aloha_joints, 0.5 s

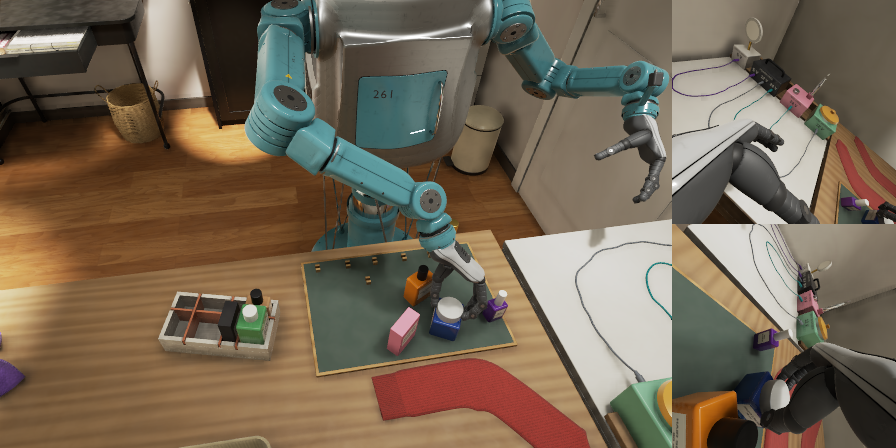R joints 98 12 -118 87 -137 39 -139, 571 8 78, 35 -21 -91, 51 86 0, 42, tips 16 16 126, 22 73 126, 5 73 126. L joints -17 39 46 125 77 -71 72, 403 402 208, 43 -81 -41, -68 -58 44, 96, tips 15 12 123, 21 -106 124, 4 -106 125. Torso joints 289. Base. Camera 983 -286 802, -67 11 -74, 16 99 0
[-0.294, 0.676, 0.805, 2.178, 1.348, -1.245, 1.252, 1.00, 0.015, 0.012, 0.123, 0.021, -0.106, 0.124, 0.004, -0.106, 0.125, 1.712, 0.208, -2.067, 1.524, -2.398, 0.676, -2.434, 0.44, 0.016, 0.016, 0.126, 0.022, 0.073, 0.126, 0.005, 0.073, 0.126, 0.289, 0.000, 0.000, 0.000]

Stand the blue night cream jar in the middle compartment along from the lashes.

[-0.295, 0.676, 0.805, 2.179, 1.348, -1.245, 1.253, 1.00, 0.015, 0.012, 0.123, 0.021, -0.106, 0.124, 0.004, -0.106, 0.125, 1.893, 0.265, -2.032, 1.645, -2.204, 0.742, -2.499, 0.28, 0.016, 0.029, 0.124, 0.021, 0.066, 0.125, 0.005, 0.066, 0.124, 0.289, 0.000, 0.000, 0.000]
